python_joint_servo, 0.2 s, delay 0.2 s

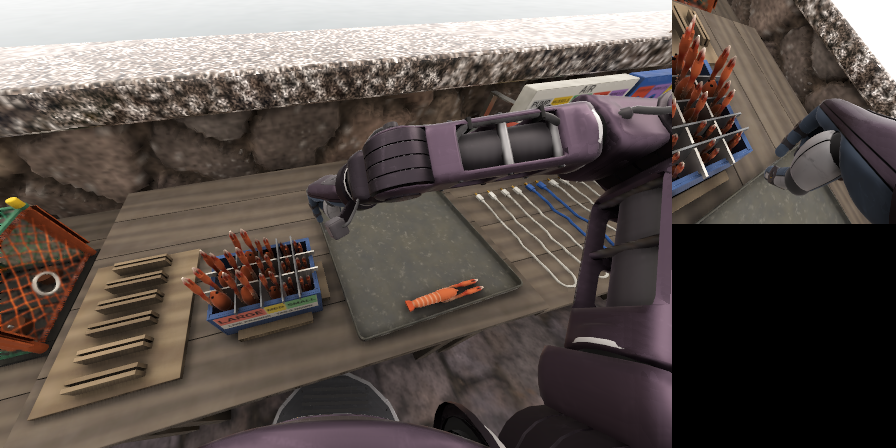R joints 111 38 -96 135 70 -62 64, 392 10 215, 5 4 -100, 74 67 7, 6, tips 13 26 104, 13 51 105, 5 36 62, -8 34 55, -18 33 50. Torso joints 637. Base. Head -1 50. Camera 128 -4 522, 64 -2 -77, -3 -100 0
arm.servo_j([1.931, 0.671, -1.667, 2.356, 1.230, -1.082, 1.113])
arm.gripper.move(0.006)
arm.move_thumb(0.013, 0.026, 0.104)
arm.move_index(0.013, 0.051, 0.105)
arm.move_middle(0.005, 0.036, 0.062)
arm.move_ring(-0.008, 0.034, 0.055)
arm.move_little(-0.018, 0.033, 0.050)
torso.move(0.637)
base.move(0.000, 0.000, 0.000)
head.move(-0.026, 0.872)

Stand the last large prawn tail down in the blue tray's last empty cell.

arm.servo_j([1.794, 1.061, -1.779, 2.383, 1.145, -0.932, 0.910])
arm.move_thumb(0.013, 0.026, 0.105)
arm.move_index(0.013, 0.052, 0.105)
arm.move_middle(0.004, 0.036, 0.063)
arm.move_ring(-0.008, 0.034, 0.054)
arm.move_little(-0.017, 0.033, 0.050)
